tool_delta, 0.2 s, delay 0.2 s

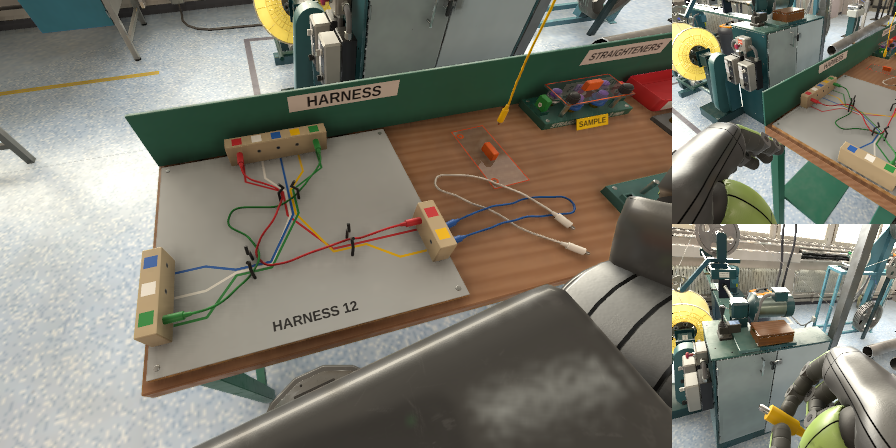R 268 -106 586, -37 85 37, 44 -18 88, 1, tips 19 35 106, 19 56 107, 7 45 62, -10 43 55, -22 42 51. L -564 229 97, 60 79 -12, -29 8 -95, 96, tips 15 12 123, 21 -106 124, 4 -106 125, -13 -107 122, -28 -104 102. Base. Head -23 57. Camera 486, 0 84 55, 100 0 0

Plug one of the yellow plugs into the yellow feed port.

R500496501500500501499t502521488i505478480m500500500r500500500l500500500 L500500500 B500500500 E500500
